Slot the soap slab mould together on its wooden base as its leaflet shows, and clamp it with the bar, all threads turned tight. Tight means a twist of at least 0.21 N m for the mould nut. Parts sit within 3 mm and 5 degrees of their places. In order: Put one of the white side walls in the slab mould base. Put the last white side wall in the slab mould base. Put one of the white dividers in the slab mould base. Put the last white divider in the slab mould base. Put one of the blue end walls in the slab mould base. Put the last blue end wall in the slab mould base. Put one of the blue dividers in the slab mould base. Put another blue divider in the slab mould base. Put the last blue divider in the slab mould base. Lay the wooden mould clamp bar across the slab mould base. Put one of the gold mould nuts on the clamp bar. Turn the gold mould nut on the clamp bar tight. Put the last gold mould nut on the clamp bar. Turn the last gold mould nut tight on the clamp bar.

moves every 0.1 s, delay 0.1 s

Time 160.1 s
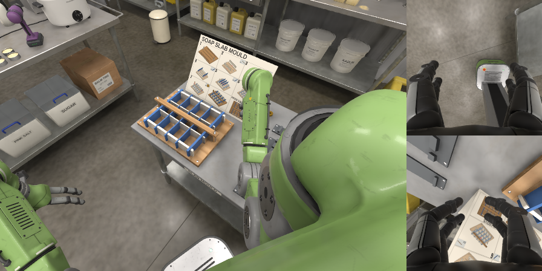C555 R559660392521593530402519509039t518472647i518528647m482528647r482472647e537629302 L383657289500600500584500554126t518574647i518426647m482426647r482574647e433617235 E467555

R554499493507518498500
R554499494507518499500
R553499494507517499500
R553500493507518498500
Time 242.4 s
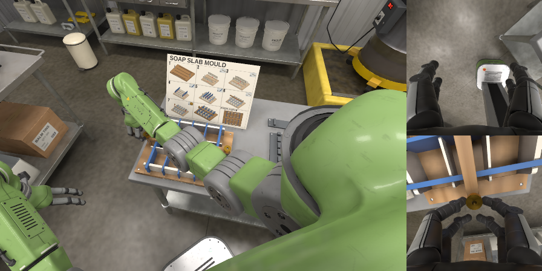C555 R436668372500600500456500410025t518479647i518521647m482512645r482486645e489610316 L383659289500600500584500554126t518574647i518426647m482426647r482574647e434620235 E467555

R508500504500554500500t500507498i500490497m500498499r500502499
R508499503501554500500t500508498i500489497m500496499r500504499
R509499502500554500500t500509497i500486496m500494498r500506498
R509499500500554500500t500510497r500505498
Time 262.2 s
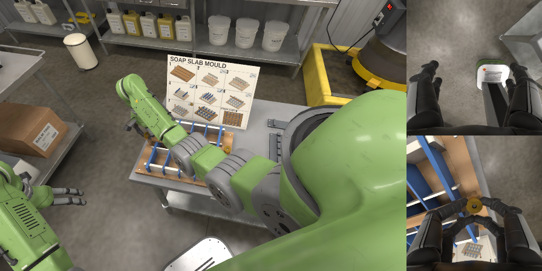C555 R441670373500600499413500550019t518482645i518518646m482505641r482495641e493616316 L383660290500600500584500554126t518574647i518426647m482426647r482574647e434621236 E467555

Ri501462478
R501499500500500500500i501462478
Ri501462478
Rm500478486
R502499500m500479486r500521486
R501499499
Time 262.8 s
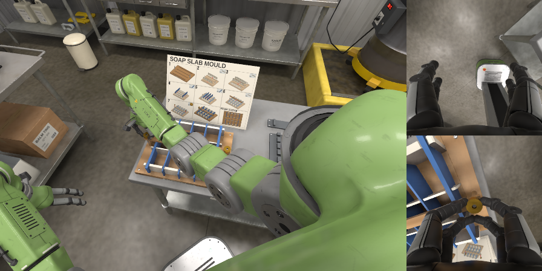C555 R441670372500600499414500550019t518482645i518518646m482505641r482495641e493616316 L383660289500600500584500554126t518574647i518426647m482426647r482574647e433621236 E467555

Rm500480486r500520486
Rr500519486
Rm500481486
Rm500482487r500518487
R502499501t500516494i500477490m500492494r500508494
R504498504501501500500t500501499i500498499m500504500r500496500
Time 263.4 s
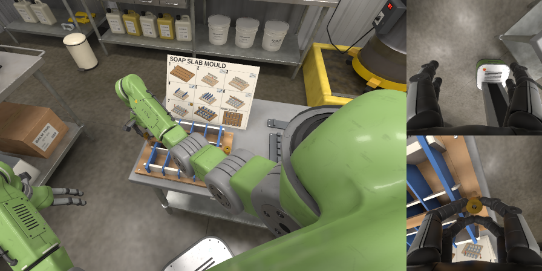C555 R441670372500600499413500550019t518483645i518518646m482505639r482495639e493616315 L383660289500600500584500554126t518574647i518426647m482426647r482574647e433621235 E467555

R504498505t500499500i500501500m500506501r500493501
Rt500499500i500501500m500507502r500493502
R503499503t500499499i500501499
Rt500499500i500501500
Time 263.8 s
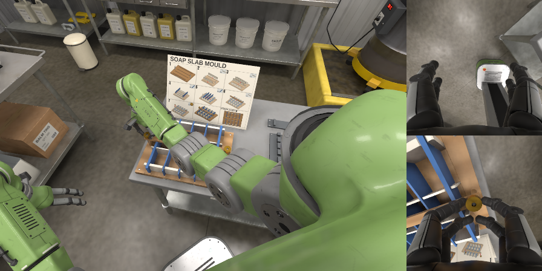C555 R442669373500600500414500551025t518479646i518521646m482510640r482490640e493616316 L383660289500600500584500554126t518574647i518426647m482426647r482574647e434621236 E467555

Rt500494500i500506500m500510503r500489503
Rt500492500i500507500m500513504r500487504
Ri500506500m500513504r500487504
Rt501499500i500502500m500508503r500492503
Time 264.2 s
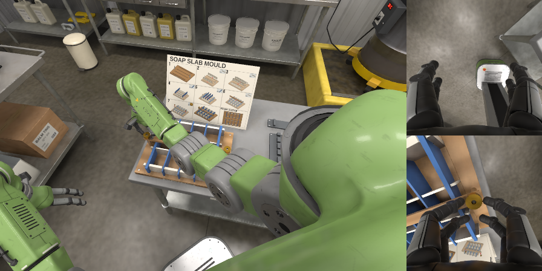C555 R442669374500600500414500551036t518474646i518526646m482519643r482481643e493616316 L383660289500600500584500554126t518574647i518426647m482426647r482574647e433621235 E467555

Rm500504502
Rm500502501r500498501
Rr500499501
hold
hold
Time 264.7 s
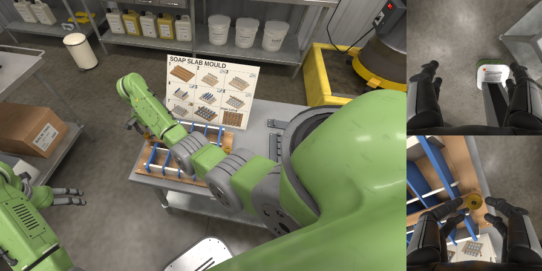C555 R442669374500600500414500551039t519472646i518528646m482528646r482472647e493616316 L383660289500600500584500554126t518574647i518426647m482426647r482574647e433621235 E467555

hold
R501495499
R501488499
R503479497
R506469493
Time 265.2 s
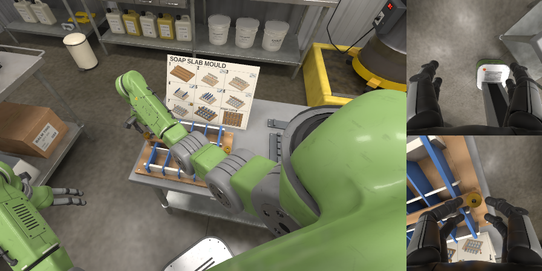C555 R442666373500600500414500551039t519473646i518528646m482528646r482472647e493615316 L383660289500600500584500554126t518574647i518426647m482426647r482574647e433621235 E467555

R513465485
R524469474
R530476468
R529481468
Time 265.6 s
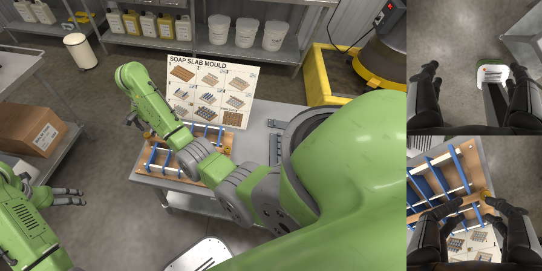C555 R449653365499600501414498551039t519473646i518528646m482528646r482472647e497616312 L383660289500600500584500554126t518574647i518426647m482426647r482574647e434621235 E467555

R524486473
R517490480
R510494489
hold
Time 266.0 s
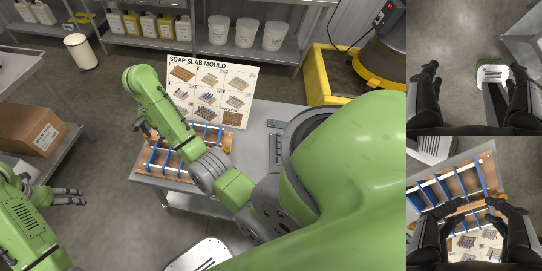C555 R457647356499600501414498551039t519473646i518528646m482528646r482472647e505614302 L383660289500600500584500554126t518574647i518426647m482426647r482574647e433621236 E467555

R502500499
hold
hold
hold
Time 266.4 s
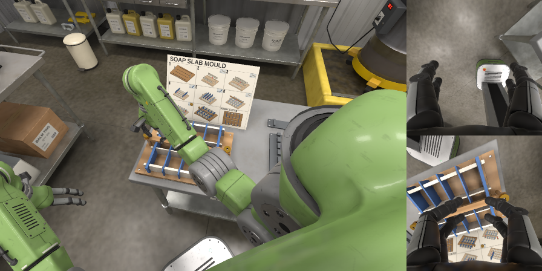C555 R458647355500600500414500551039t519473646i518528646m482528646r482472647e507612301 L383660289500600500584500554126t518574647i518426647m482426647r482574647e433621236 E467555

hold
hold
hold
hold
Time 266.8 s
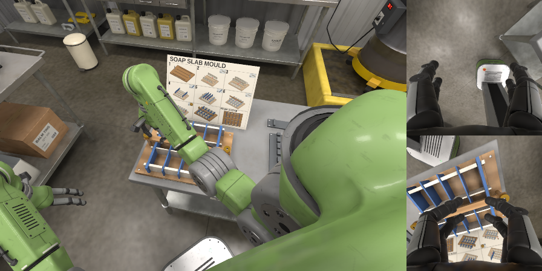C555 R458647355500600500414500551039t519473646i518528646m482528646r482472647e506612301 L383660289500600500584500554126t518574647i518426647m482426647r482574647e433621236 E467555

hold
hold
hold
hold
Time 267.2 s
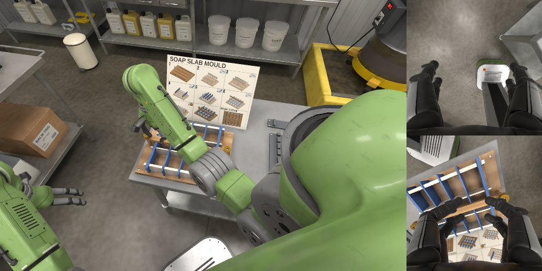C555 R458647355500600500414500551039t519473646i518528646m482528646r482472647e506612301 L383660289500600500584500554126t518574647i518426647m482426647r482574647e433621236 E467555

done
